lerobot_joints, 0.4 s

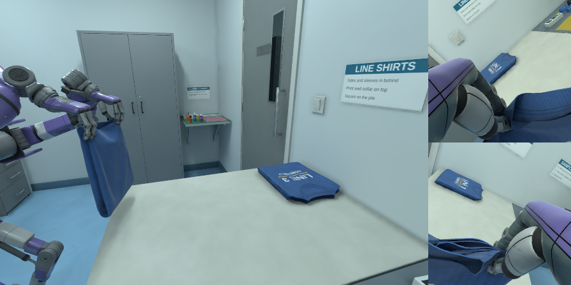R joints 141 32 -65 88 65 -92 52, 618 -105 1172, 21 9 -97, 98 -1 21, 3, tips 15 33 126, 22 51 126, 3 51 126, -13 47 121. L joints 139 26 -61 86 59 -99 50, 618 90 1173, 21 0 -98, -98 0 -21, 2, tips 15 -33 125, 21 -50 125, 6 -50 126, -12 -48 122. Torso joints 314. Base. Camera 1019 -746 1334, 0 95 -30, 100 -1 -2
{"right_j1.pos": 140.9, "right_j2.pos": 32.1, "right_j3.pos": -65.1, "right_j4.pos": 88.1, "right_j5.pos": 65.4, "right_j6.pos": -92.2, "right_j7.pos": 52.4, "right_grip.pos": 3, "right_thumb_x.pos": 15.1, "right_thumb_y.pos": 33.4, "right_thumb_z.pos": 126.0, "right_index_x.pos": 21.8, "right_index_y.pos": 50.7, "right_index_z.pos": 125.8, "right_middle_x.pos": 2.7, "right_middle_y.pos": 51.3, "right_middle_z.pos": 125.7, "right_ring_x.pos": -12.7, "right_ring_y.pos": 47.3, "right_ring_z.pos": 121.4, "left_j1.pos": 139.0, "left_j2.pos": 26.3, "left_j3.pos": -61.4, "left_j4.pos": 86.5, "left_j5.pos": 58.8, "left_j6.pos": -98.6, "left_j7.pos": 49.9, "left_grip.pos": 2, "left_thumb_x.pos": 14.8, "left_thumb_y.pos": -33.1, "left_thumb_z.pos": 125.1, "left_index_x.pos": 21.1, "left_index_y.pos": -49.9, "left_index_z.pos": 125.5, "left_middle_x.pos": 5.5, "left_middle_y.pos": -49.9, "left_middle_z.pos": 126.4, "left_ring_x.pos": -12.5, "left_ring_y.pos": -47.9, "left_ring_z.pos": 122.1, "t1.pos": 314.0, "forward.pos": 0.0, "left.pos": 0.0, "turn_left.pos": 0.0}

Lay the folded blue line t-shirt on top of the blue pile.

{"right_j1.pos": 141.0, "right_j2.pos": 32.1, "right_j3.pos": -65.1, "right_j4.pos": 88.1, "right_j5.pos": 65.5, "right_j6.pos": -92.3, "right_j7.pos": 52.4, "right_grip.pos": 0, "right_thumb_x.pos": 20.5, "right_thumb_y.pos": 77.9, "right_thumb_z.pos": 103.1, "right_index_x.pos": 18.6, "right_index_y.pos": 25.6, "right_index_z.pos": 113.3, "right_middle_x.pos": 4.7, "right_middle_y.pos": 38.7, "right_middle_z.pos": 118.9, "right_ring_x.pos": -12.6, "right_ring_y.pos": 47.1, "right_ring_z.pos": 121.1, "left_j1.pos": 139.1, "left_j2.pos": 26.3, "left_j3.pos": -61.4, "left_j4.pos": 86.5, "left_j5.pos": 58.8, "left_j6.pos": -98.7, "left_j7.pos": 49.9, "left_grip.pos": 0, "left_thumb_x.pos": 20.4, "left_thumb_y.pos": -73.8, "left_thumb_z.pos": 104.2, "left_index_x.pos": 18.3, "left_index_y.pos": -27.2, "left_index_z.pos": 113.7, "left_middle_x.pos": 4.8, "left_middle_y.pos": -36.4, "left_middle_z.pos": 119.1, "left_ring_x.pos": -12.1, "left_ring_y.pos": -46.4, "left_ring_z.pos": 121.4, "t1.pos": 314.0, "forward.pos": 12.6, "left.pos": 61.5, "turn_left.pos": -3.7}
